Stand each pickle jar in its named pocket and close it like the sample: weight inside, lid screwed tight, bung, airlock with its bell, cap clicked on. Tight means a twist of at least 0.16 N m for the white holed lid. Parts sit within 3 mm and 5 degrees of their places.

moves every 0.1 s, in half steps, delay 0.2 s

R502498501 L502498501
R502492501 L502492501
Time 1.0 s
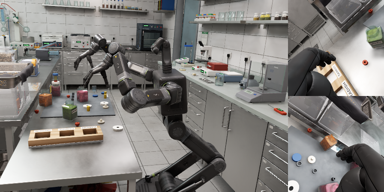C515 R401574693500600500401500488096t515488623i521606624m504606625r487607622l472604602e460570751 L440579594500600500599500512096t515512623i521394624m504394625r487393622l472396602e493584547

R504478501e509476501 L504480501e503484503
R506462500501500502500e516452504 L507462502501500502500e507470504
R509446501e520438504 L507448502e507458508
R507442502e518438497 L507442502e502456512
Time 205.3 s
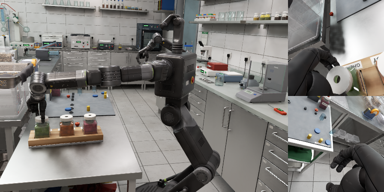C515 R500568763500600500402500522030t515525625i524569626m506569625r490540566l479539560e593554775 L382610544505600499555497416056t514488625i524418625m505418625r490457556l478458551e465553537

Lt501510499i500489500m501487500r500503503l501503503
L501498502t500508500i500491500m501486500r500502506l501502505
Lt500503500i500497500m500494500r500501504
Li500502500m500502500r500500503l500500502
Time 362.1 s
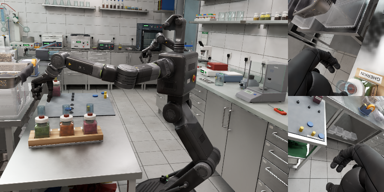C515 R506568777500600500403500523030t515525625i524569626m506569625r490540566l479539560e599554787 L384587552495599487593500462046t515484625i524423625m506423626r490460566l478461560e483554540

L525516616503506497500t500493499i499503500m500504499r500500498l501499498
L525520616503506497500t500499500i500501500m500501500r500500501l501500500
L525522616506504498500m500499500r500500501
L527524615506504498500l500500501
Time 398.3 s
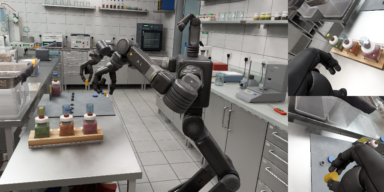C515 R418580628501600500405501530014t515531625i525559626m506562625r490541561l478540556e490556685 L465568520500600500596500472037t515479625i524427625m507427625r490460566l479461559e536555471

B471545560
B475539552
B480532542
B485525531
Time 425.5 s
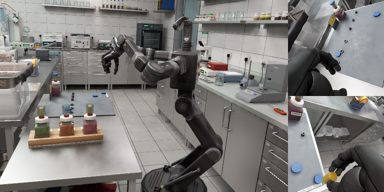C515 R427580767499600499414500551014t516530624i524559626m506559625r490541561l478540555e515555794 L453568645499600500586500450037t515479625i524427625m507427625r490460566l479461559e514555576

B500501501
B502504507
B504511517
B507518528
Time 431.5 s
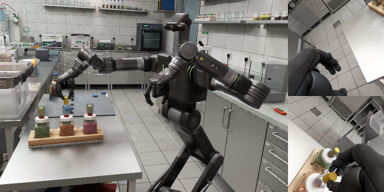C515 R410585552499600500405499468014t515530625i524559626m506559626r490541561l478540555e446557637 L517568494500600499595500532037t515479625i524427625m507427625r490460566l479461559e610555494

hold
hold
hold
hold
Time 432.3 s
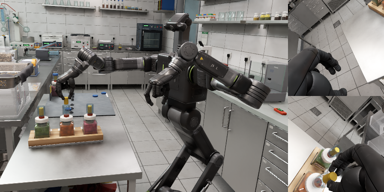C515 R410585552499600500405499468014t515530625i524559626m506559626r490541561l478540555e446557637 L517568494500600499595500532037t515479625i524427625m507427625r490460566l479461559e610555494

hold
hold
hold
hold
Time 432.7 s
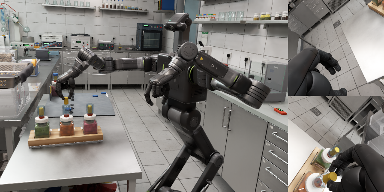C515 R410585552499600500405499468014t515530625i524559626m506559626r490541561l478540555e446557637 L517568494500600499595500532037t515479625i524427625m507427625r490460566l479461559e610555494

hold
hold
hold
R497500505
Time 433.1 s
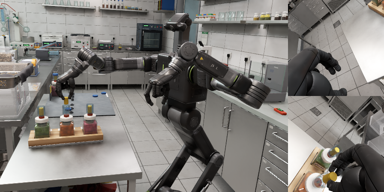C515 R410585552499600500405499468014t515530625i524559626m506559626r490541561l478540555e446557637 L517568494500600499595500532037t515479625i524427625m507427625r490460566l479461559e610555494

R496504507
R498506507
R499504504
R501504502
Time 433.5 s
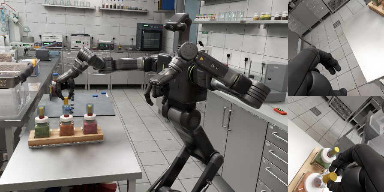C515 R409585553499600500405499468014t515530625i524559626m506559626r490541561l478540555e446557637 L517568494500600499595500532037t515479625i524427625m507427625r490460566l479461559e610555494

R501508502
R501516502
R501522504
R501524504
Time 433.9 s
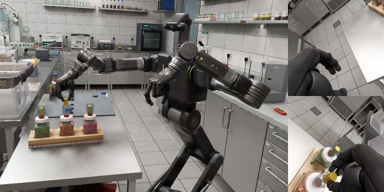C515 R409587553499600500405499468014t515530625i524559626m506559626r490541561l478540555e446558637 L517568494500600499595500532037t515479625i524427625m507427625r490460566l479461559e610555494

R501522504
hold
R501504504
hold
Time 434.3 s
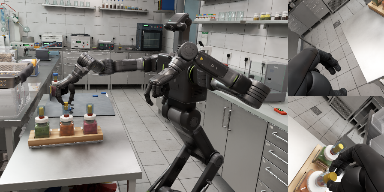C515 R409592553499600500405499468014t515530625i524559626m506559626r490541561l478540555e446561638 L517568494500600499595500532037t515479625i524427625m507427625r490460566l479461559e610555494

hold
hold
hold
hold
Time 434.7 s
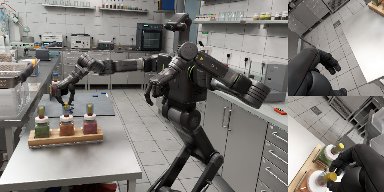C515 R409592553499600500405499468014t515530625i524559626m506559626r490541561l478540555e445561638 L517568494500600499595500532037t515479625i524427625m507427625r490460566l479461559e610555494

hold
hold
hold
hold
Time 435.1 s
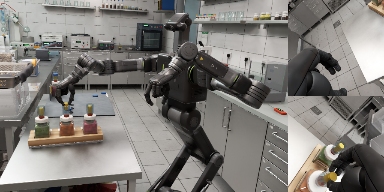C515 R409592553499600500405499468014t515530625i524559626m506559626r490541561l478540555e445561638 L517568494500600499595500532037t515479625i524427625m507427625r490460566l479461559e610555494

hold
hold
Rt501505499i499497499m500498499
Rt501502500i500499500m500499500
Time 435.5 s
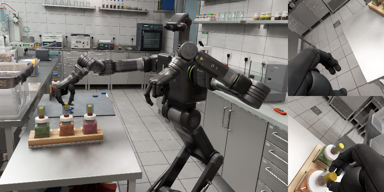C515 R409592553499600500405499468014t515530625i524559626m506559626r490541561l478540555e445561638 L517568494500600499595500532037t515479625i524427625m507427625r490460566l479461559e610555494

Rt500499500i500501500m500501500
Rt500499500i500501500
Rt500498500i500502500m500502500
Rt500498500i500503500m500503500
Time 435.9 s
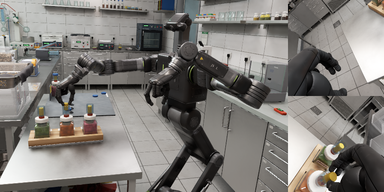C515 R409592553499600500405499468017t515528625i524560626m506560626r490541561l478540555e445561638 L517568494500600499595500532037t515479625i524427625m507427625r490460566l479461559e610555494

Rt500496500i500506500m500506500r500500501l500500501
Rt500492499i500511499m500511499r500500502l500500502
Ri500510499
Rt500497500r500500502l500500502
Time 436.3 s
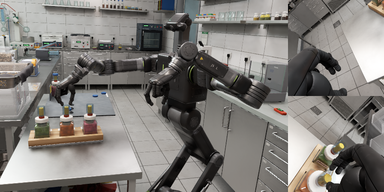C515 R409592553499600500405499468025t515525625i524565626m506565626r490541561l478540555e445561638 L517568494500600499595500532037t515479625i524427625m507427625r490460566l479461559e610555494

Ri500502500r500500502
Rt500501500r500500502l500500502
Rr500500502
hold
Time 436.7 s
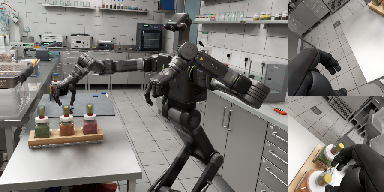C515 R409592553499600500405499468038t515520625i524573625m506573625r490541564l478540558e445561638 L517568494500600499595500532037t515479625i524427625m507427625r490460566l479461559e610555494

R501496502l501499501
R501486502
R501474502
R501454504
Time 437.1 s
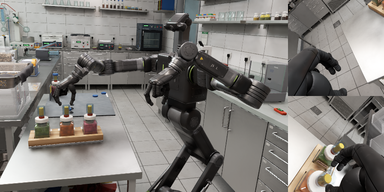C515 R409592553499600500405499468037t515521624i524573625m506573625r490541566l478540559e446561638 L517568494500600499595500532037t515479625i524427625m507427625r490460566l479461559e610555494

R501440504
R501452504
hold
hold
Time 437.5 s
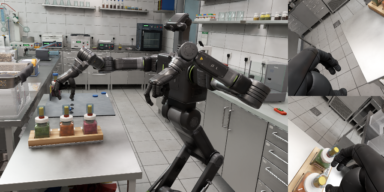C515 R409583553499600500405499468037t515521624i524573625m506573625r490540566l479539560e446557637 L517568494500600499595500532037t515479625i524427625m507427625r490460566l479461559e610555494

R499498502
hold
hold
hold
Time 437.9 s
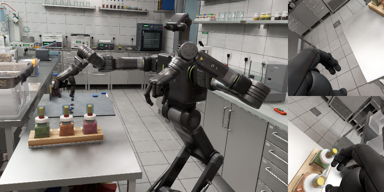C515 R409582553500600500405499468037t515521624i524573625m506573625r490540566l479539560e446555637 L517568494500600499595500532037t515479625i524427625m507427625r490460566l479461559e610555494

hold
hold
hold
hold
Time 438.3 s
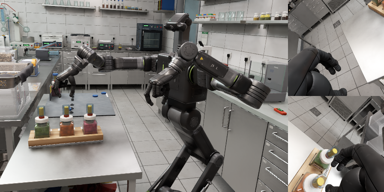C515 R409582553499600500405499468037t515521624i524573625m506573625r490540566l479539560e446555637 L517568494500600499595500532037t515479625i524427625m507427625r490460566l479461559e610555494

hold
hold
hold
hold
